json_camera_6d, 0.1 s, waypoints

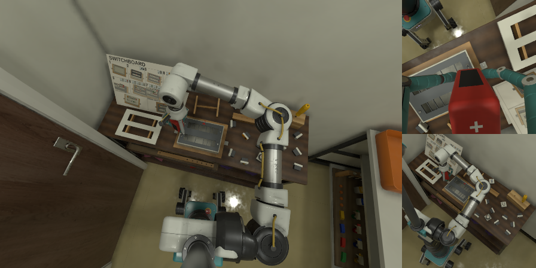R -105 -39 835, -5 35 94, -36 -88 30, 39, tips 0 -27 197, 27 12 199, -15 13 197. Base. Camera 954, 0 -36 -93
{"arm": {"position": [-0.105, -0.039, 0.835], "rotation": [-0.930, 0.326, -0.169, -0.364, -0.880, 0.305], "gripper": 0.039, "thumb": [0.000, -0.027, 0.197], "index": [0.027, 0.012, 0.199], "middle": [-0.015, 0.013, 0.197]}, "base": [0.000, 0.000, 0.000]}

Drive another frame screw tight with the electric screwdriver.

{"arm": {"position": [-0.105, -0.037, 0.839], "rotation": [-0.930, 0.326, -0.169, -0.364, -0.880, 0.304], "gripper": 0.024, "thumb": [0.000, 0.003, 0.187], "index": [-0.015, -0.015, 0.178], "middle": [0.018, -0.009, 0.179]}, "base": [0.000, 0.000, 0.000]}
